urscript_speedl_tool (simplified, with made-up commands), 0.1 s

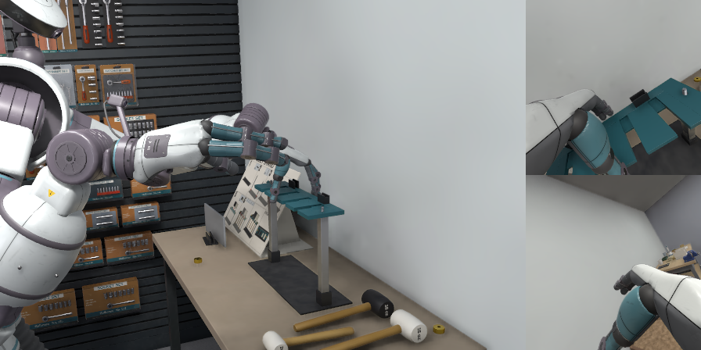R -25 160 836, 84 34 42, 53 -34 -78, 119, tips 21 -14 152, 30 130 154, 6 130 155. L 79 415 1588, 1 100 2, -93 2 -36, 118, tips 21 11 152, 30 -127 154, 6 -127 155. Base. Camera 693, -1 22 98, 100 4 0

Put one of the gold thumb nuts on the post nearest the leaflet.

right: speedl(in_tool([-0.006, -0.015, 0.016, 0.03, -0.01, -0.07]), a=5)
right: rq_move(0)
right: set_thumb([0.000, 0.000, 0.000])
right: set_index([0.000, 0.000, 0.000])
right: set_middle([0.000, 0.000, 0.000])
left: speedl(in_tool([0.000, 0.000, -0.019, 0.00, 0.00, 0.00]), a=5)
left: rq_move(4)
left: set_thumb([0.000, 0.000, 0.000])
left: set_index([0.000, 0.000, 0.000])
left: set_middle([0.000, 0.000, 0.000])
set_base([0.000, 0.000, 0.00])
